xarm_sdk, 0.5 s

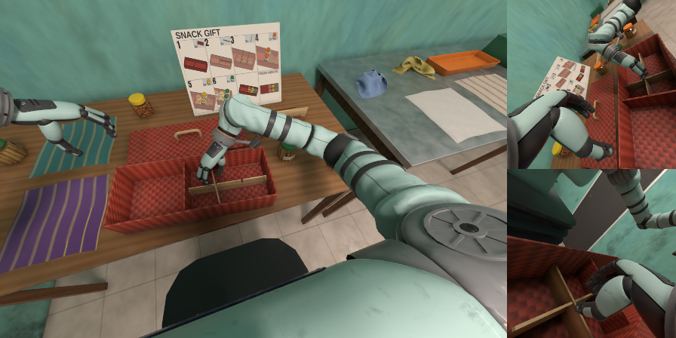R 390 5 90, -16 12 -98, -46 87 18, 25, tips 13 21 104, 18 58 105, 4 58 105. L 451 221 252, 0 0 -100, -57 82 0, 56, tips 13 -5 104, 18 -74 105, 3 -73 105. Base. Head -17 52. Camera 134 -21 543, 48 -18 -86, -29 -96 4
right.set_servo_cartesian([390.1, 5.4, 89.9, 169.5, -4.9, -151.5])
right.set_gripper_position(265)
right.move_thumb(13.0, 20.6, 104.5)
right.move_index(17.7, 58.3, 105.0)
right.move_middle(3.9, 58.2, 104.8)
left.set_servo_cartesian([450.9, 220.7, 252.2, -179.8, 0.2, -145.3])
left.set_gripper_position(589)
left.move_thumb(12.7, -5.2, 104.3)
left.move_index(18.0, -73.7, 105.5)
left.move_middle(3.3, -73.5, 105.4)
base.move(0.0, 0.0, 0.0)
head.move(-17.2, 51.7)

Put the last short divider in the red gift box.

right.set_servo_cartesian([403.2, -14.0, 149.5, 170.3, -5.5, -158.6])
right.set_gripper_position(274)
right.move_thumb(13.1, 19.9, 104.4)
right.move_index(17.7, 58.6, 105.0)
right.move_middle(3.9, 58.6, 104.8)
left.set_servo_cartesian([451.0, 221.0, 252.1, -179.8, 0.2, -145.3])
left.set_gripper_position(591)
left.move_thumb(12.7, -5.5, 104.0)
left.move_index(18.0, -73.9, 105.5)
left.move_middle(3.4, -73.7, 105.4)
base.move(0.0, -0.1, 0.0)
